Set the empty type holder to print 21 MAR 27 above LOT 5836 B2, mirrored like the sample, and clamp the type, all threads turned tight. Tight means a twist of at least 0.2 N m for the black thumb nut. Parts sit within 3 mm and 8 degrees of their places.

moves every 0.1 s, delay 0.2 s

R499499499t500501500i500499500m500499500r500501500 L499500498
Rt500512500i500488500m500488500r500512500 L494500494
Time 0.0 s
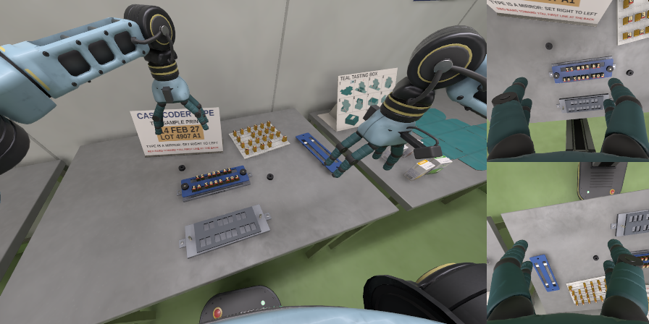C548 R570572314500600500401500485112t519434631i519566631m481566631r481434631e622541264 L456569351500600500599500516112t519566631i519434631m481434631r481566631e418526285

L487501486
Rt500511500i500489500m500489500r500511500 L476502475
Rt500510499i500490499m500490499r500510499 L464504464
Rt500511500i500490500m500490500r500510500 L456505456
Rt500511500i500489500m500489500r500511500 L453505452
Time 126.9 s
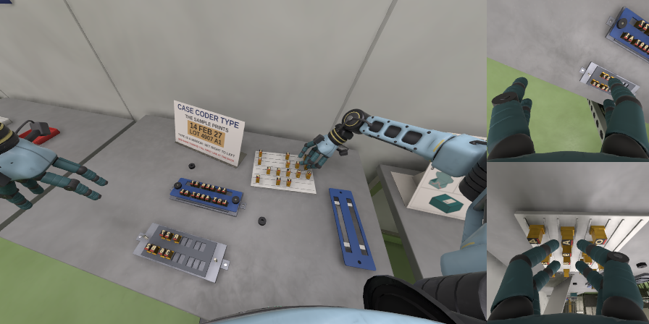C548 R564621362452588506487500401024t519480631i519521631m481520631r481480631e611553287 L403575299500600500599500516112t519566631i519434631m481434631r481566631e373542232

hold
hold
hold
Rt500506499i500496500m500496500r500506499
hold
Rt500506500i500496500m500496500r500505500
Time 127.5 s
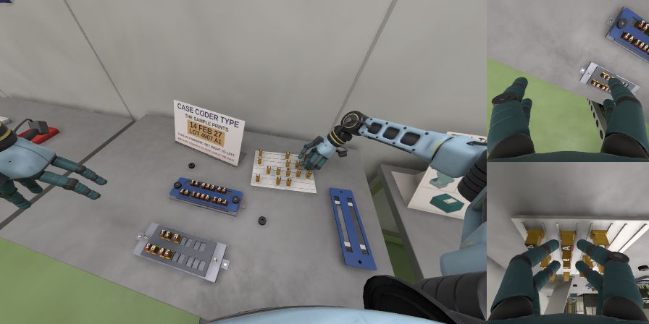C548 R565622362452588506487500401023t519481631i519520631m481519631r481481631e611553287 L403575299500600500599500516112t519566631i519434631m481434631r481566631e373542232

Rt500504500i500496500m500496500r500504500
Rt500504500i500496500m500496500r500504500
Rt500499500i500495500m500496500r500505500
Rt500499500i500501500m500496500r500505500
Ri500501500m500496501
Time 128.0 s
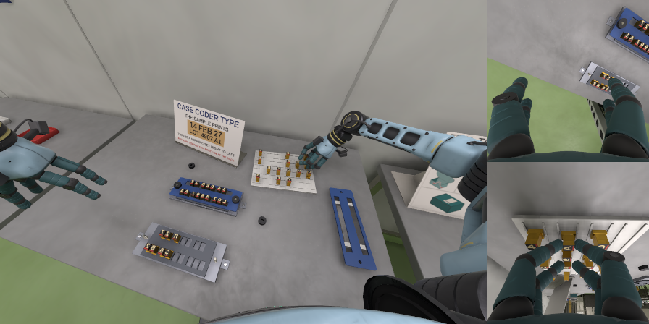C548 R565622362452588506487500401013t519487631i519516631m481514631r481487631e611553287 L403575299500600500599500516112t519566631i519434631m481434631r481566631e373542232

Rm500496500r500505500
Rm500496500r500505500
Rm500495500
Rt500502499i500497499m500499499r500501499
Rt500508497i500489496m500491496r500509496
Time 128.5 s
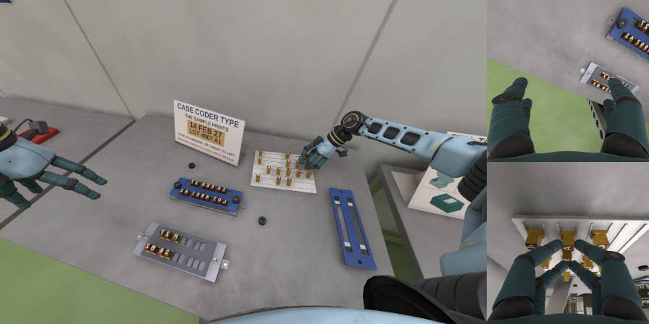C548 R565622362452588506487500401015t519485631i519517631m481508631r481494631e611553287 L403575299500600500599500516112t519566631i519434631m481434631r481566631e373542232

Rt500513495i500480492m500483491r500517491
Rt500515493i500477489m500479488r500521488
hold
R500494499t500514494
R500485499
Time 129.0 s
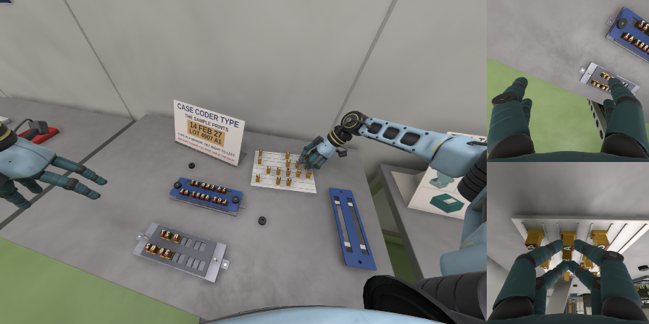C548 R564622362452588506487500401010t519488630i519514631m481506630r481496630e611553287 L403575299500600500599500516112t519566631i519434631m481434631r481566631e373542232

R496477496e502490497 Le500500501
R489474491
R476477483500501500500
R462485474
R451492467500502500500
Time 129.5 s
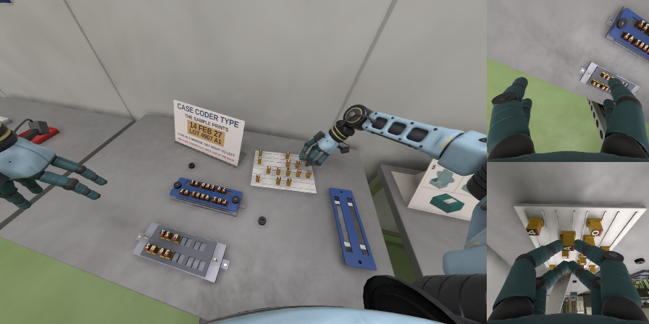C548 R561614360452588507486500401010t519488630i519514631m481506630r481496630e612550285 L403575299500600500599500516112t519566631i519434631m481434631r481566631e373542232

R445496463500502501500
R443498461500502501500
R442499461499502501500
R442499461499502501500e491492511
R442499461e488492515
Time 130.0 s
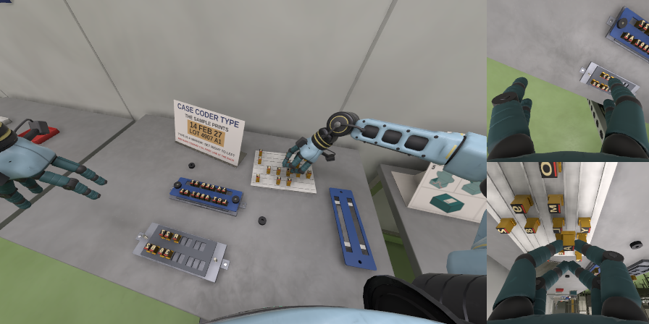C548 R539612346453588509483501401010t519488630i519514631m481506630r481496630e613549284 L403575299500600500599500516112t519566631i519434631m481434631r481566631e373542232

R443499460500502501500e484491518
R443499460
R443500460500502500500
R443499461500502500500
R443499461
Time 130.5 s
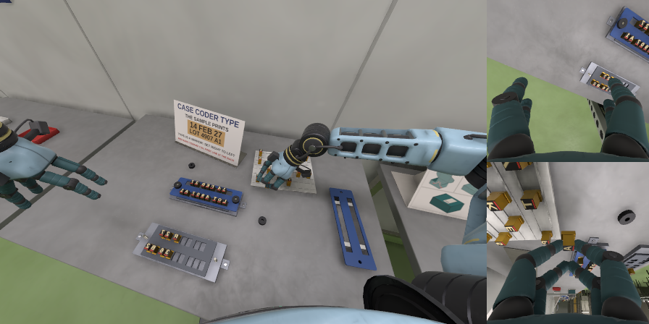C548 R517612332453588510480500402010t519488630i519514631m481506630r481496630e609546289 L403575299500600500599500516112t519566631i519434631m481434631r481566631e373542232

R443499461500502501500
R443499461499502501500e452492530
R443499460499502501500e447492528
R443499461500502501500
R443499461500502501500
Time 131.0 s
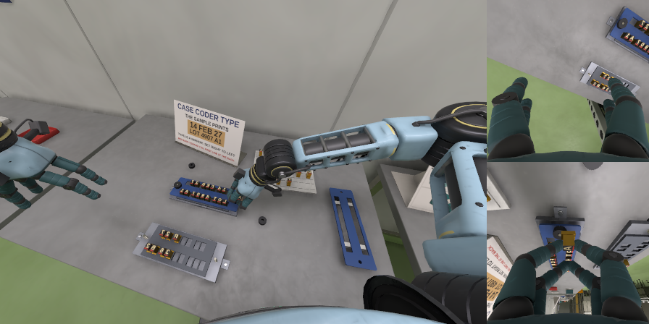C548 R490612314454588511477500403010t519488630i519514631m481506630r481496630e588541304 L403575299500600500599500516112t519566631i519434631m481434631r481566631e373542232

R443500461500502501500
R443499461500502501500e432502512
R446500463500502501500
R450501465500502501500
R459502471500502501500
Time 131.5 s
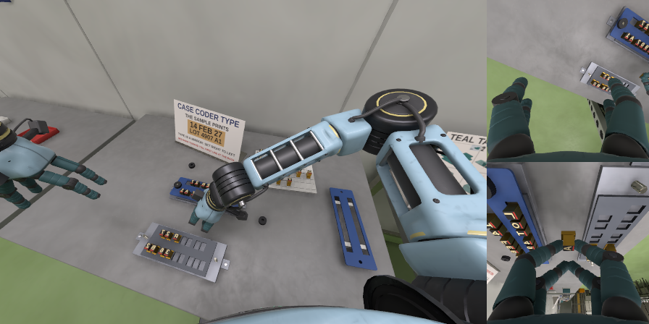C548 R465612299454588513474500403010t519488630i519514631m481506630r481496630e561541312 L403575299500600500599500516112t519566631i519434631m481434631r481566631e373542232

R469504478
R481504486
R491503493
hold
hold
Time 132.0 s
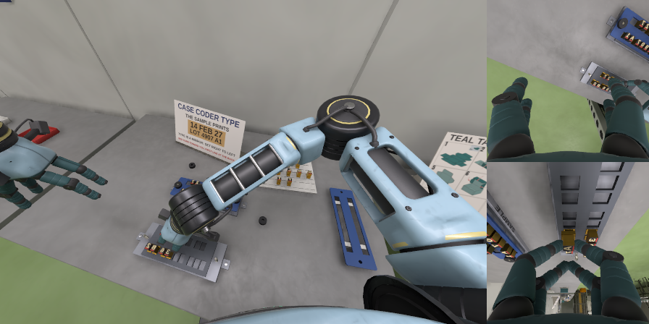C548 R452614290454588513472500404010t519488630i519514631m481506630r481496630e546545311 L403575299500600500599500516112t519566631i519434631m481434631r481566631e373542232

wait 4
R502499500
hold
hold
hold
R501505499498500500500
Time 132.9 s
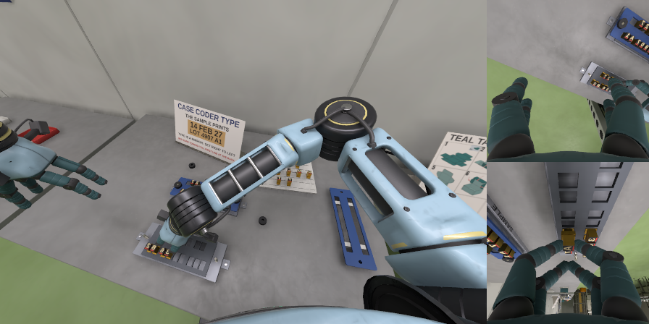C548 R452614290453587513473500404010t519488630i519514631m481506630r481496630e546545311 L403575299500600500599500516112t519566631i519434631m481434631r481566631e373542232

R501510499497500500500e499503500
R502514500497500500500e501506501
R502514500
R502512500
R501510499t500513495i500477489
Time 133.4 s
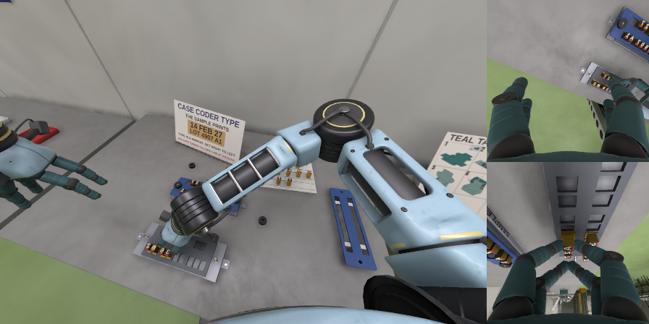C548 R452619290453588511473497404010t519488630i519514631m481506630r481496630e546547311 L403575299500600500599500516112t519566631i519434631m481434631r481566631e373542232

R501507499
R501506499
hold
hold
R501500499
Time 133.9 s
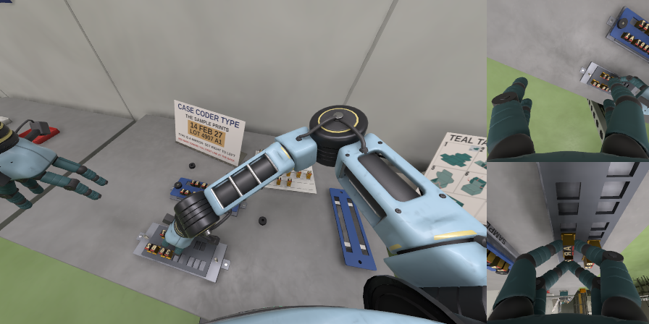C548 R452622290453588510473497404010t519488630i519514631m481506630r481496630e546549311 L403575299500600500599500516112t519566631i519434631m481434631r481566631e373542232

hold
R501500499
hold
Rt500507497i500488495m500490495r500510495
Rt501500500i500499500m500501500r500501500
Rt500498500i500502500m500502500r500498500
Rt500496500i500504500m500504500r500496500
Rt500492500i500508500m500510500r500487500
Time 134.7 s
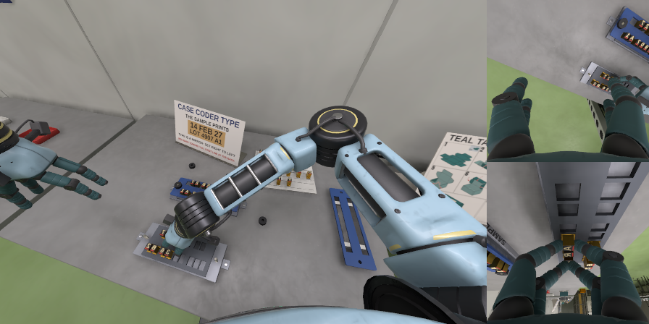C548 R452622290453588511473497404012t519487631i519515631m481508631r481495631e545549312 L403575299500600500599500516112t519566631i519434631m481434631r481566631e373542232

Rt500492500i500508500m500510500r500487500
Rt500497500i500503500m500509500
Ri500499500r500494500
R501499499i500497500
R501498499
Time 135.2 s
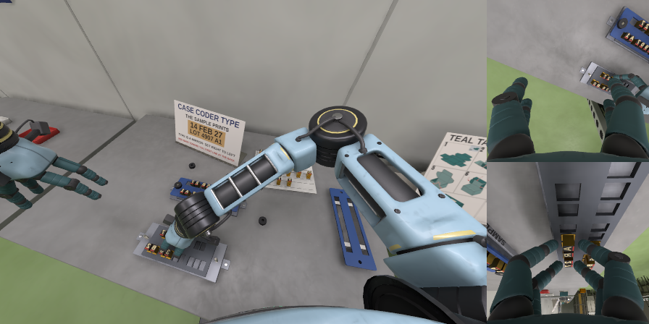C548 R452622290453588510473497404027t519479631i519523631m481518631r481482631e545549311 L403575299500600500599500516112t519566631i519434631m481434631r481566631e373542232

R501497499
R501495499
R501492499
R502488499
R505485502
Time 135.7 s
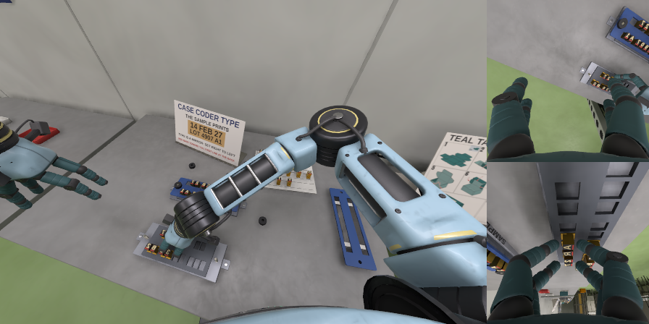C548 R452621290453588511473497404023t519480631i519520631m481520631r481480631e546549312 L403575299500600500599500516112t519566631i519434631m481434631r481566631e373542232

R510483506
R520486515500499500500e524488502
R533490526e539488502
R544494535500498500500e554492501
R551497540501498500500e559493497
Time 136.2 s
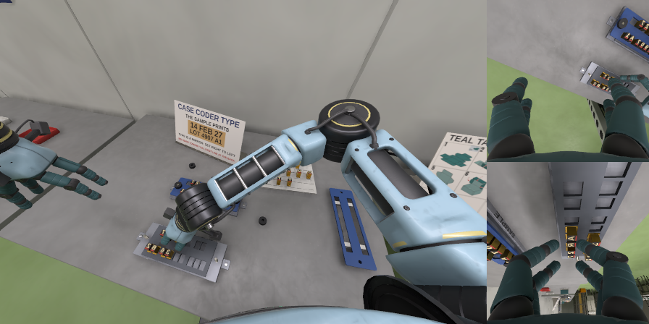C548 R455616292453588510473497404023t519480631i519520631m481520631r481480631e550546312 L403575299500600500599500516112t519566631i519434631m481434631r481566631e373542232

R554499542501498500500
R554500542
R553499542501498500500
R554500543
R554500543501498500500e547501480
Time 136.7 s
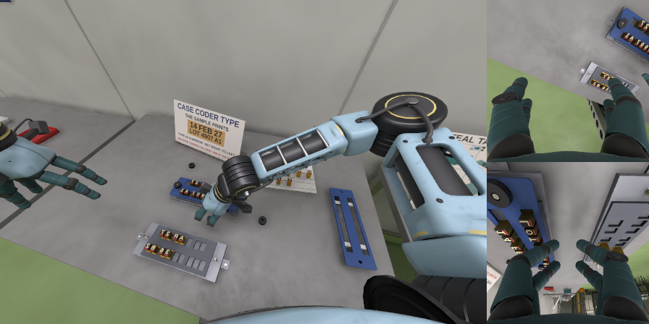C548 R477614310453588510476498403023t519480631i519520631m481520631r481480631e579543309 L403575299500600500599500516112t519566631i519434631m481434631r481566631e373542232

R554500543
R554500542501498499500
R553500542
R554500542501498499500
R554500543
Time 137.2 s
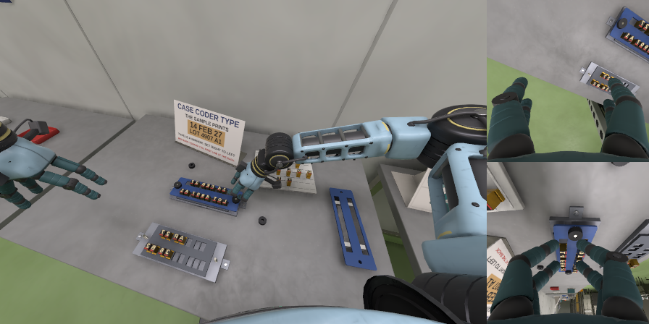C548 R500614329452587509478498402023t519480631i519520631m481520631r481480631e597545299 L403575299500600500599500516112t519566631i519434631m481434631r481566631e373542232

R553499543501498500500
R553499542501498500500
R553500542501498500500
R554500542501498499500
R551501540501498499500
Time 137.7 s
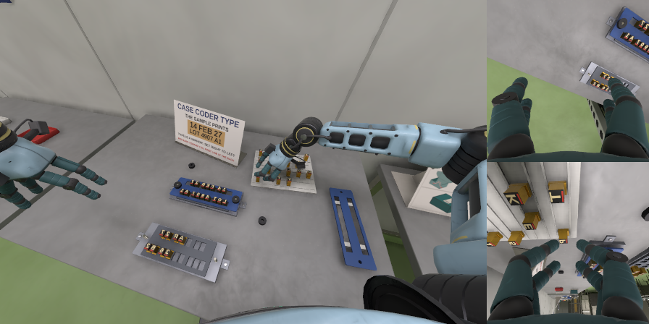C548 R523614347452587508481499402023t519480631i519520631m481520631r481480631e606548293 L403575299500600500599500516112t519566631i519434631m481434631r481566631e373542232

R547501537e496502504
R539504531501499500500
R529506523
R518509514
R509510506
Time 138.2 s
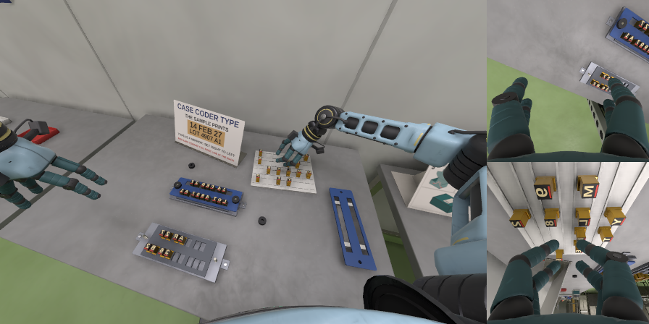C548 R543615362452587507483499401023t519480631i519520631m481520631r481480631e605550293 L403575299500600500599500516112t519566631i519434631m481434631r481566631e373542232

R504511501
R501511500
R500511499
R500510499
R500507499
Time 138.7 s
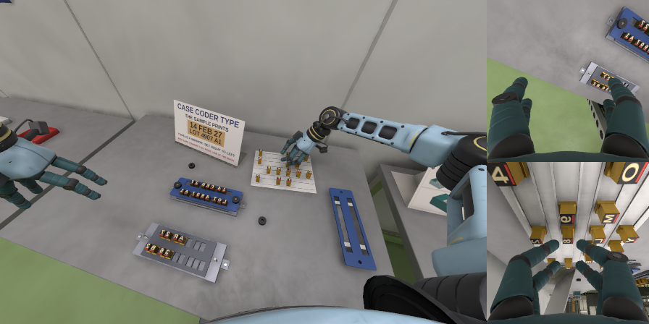C548 R546620365452587508484500401023t519480631i519520631m481520631r481480631e604552294 L403575299500600500599500516112t519566631i519434631m481434631r481566631e373542232

hold
R500501499
hold
hold
hold
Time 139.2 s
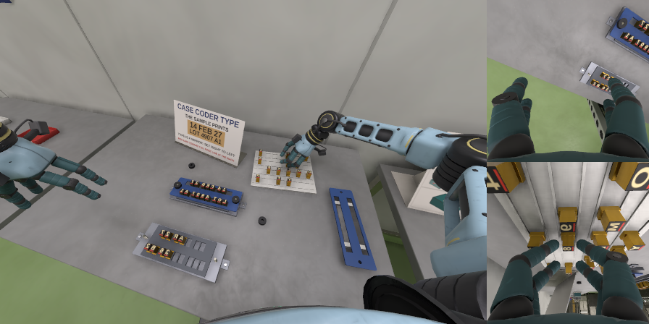C548 R546622365452587508483500401023t519480631i519520631m481520631r481480631e604553294 L403575299500600500599500516112t519566631i519434631m481434631r481566631e373542232

hold
R499499498
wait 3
Rt500504500i500495500m500496500r500504500
hold
Rt500504500i500495500r500504500
Rt500504500i500495500m500496500r500504500
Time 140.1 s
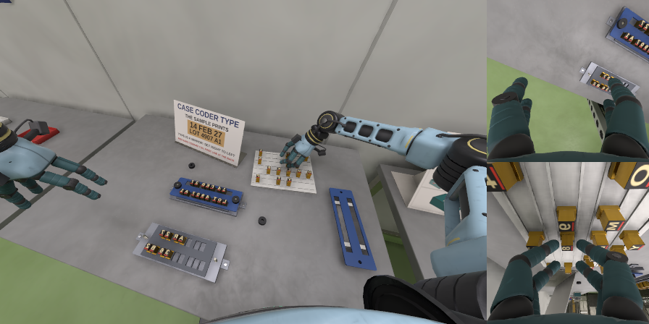C548 R546622365452587508483500401020t519482631i519518631m481519631r481481631e604553294 L403575299500600500599500516112t519566631i519434631m481434631r481566631e373542232

Rt500504500i500495500m500496500r500504500
Rt500499500i500500499r500504500
Ri500500499m500496500r500504500
Rm500496500r500504500
Rr500504500
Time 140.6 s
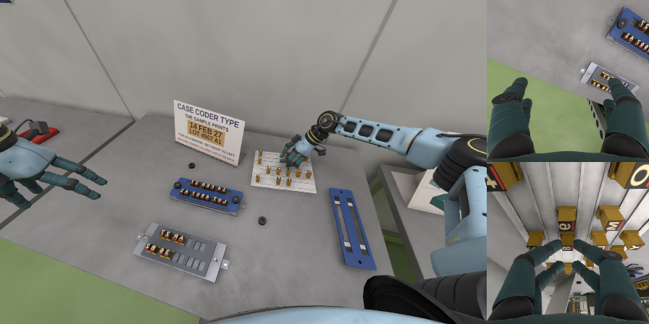C548 R546622365452587508483500401014t519484631i519515631m481513631r481487631e604553294 L403575299500600500599500516112t519566631i519434631m481434631r481566631e373542232

Rm500496500r500504500
Rm500496500r500504500
Rr500504500
Ri500501500m500496500r500502500
Rt500502500i500497499m500497499r500503499
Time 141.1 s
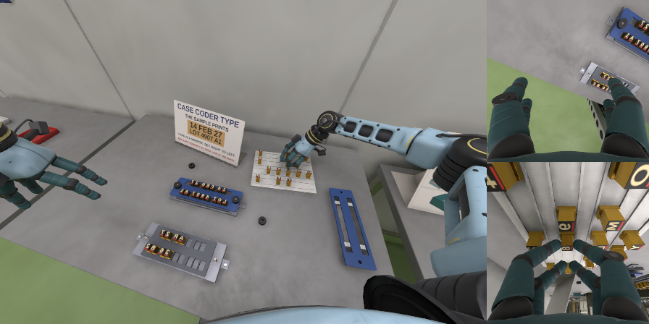C548 R546622365452587508483500401015t519483631i519515631m481508631r481492631e604553294 L403575299500600500599500516112t519566631i519434631m481434631r481566631e373542232

Rt500508497i500488495m500489494r500512494
Rt500513495i500480491m500481490r500520489
R500498499t500514494i500479490m500480488r500521488
R500490499
R499481498
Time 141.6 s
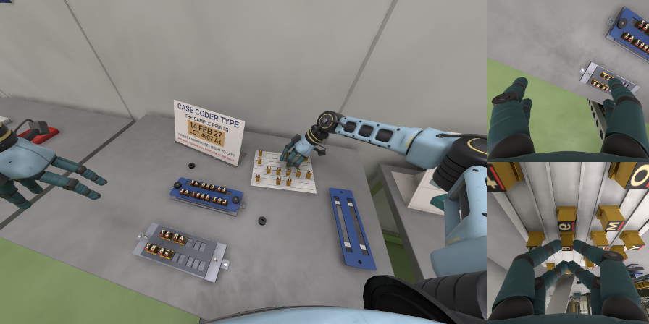C548 R546622365452587508483500401011t519486630i519513630m481506630r481495630e604553294 L403575299500600500599500516112t519566631i519434631m481434631r481566631e373542232

R495475494m500481489
R487475487
R475481476500501500500
R463488465
R455493458500502500500
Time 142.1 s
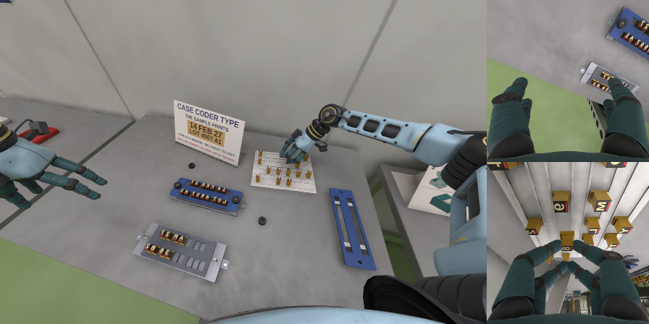C548 R542614362452587508483500401010t519486630i519512630m481505630r481495630e606550292 L403575299500600500599500516112t519566631i519434631m481434631r481566631e373542232

R452497455e499491500
R451498454500502500500e497492503
R451500453e491492508
R451499453499502501500
R451499453
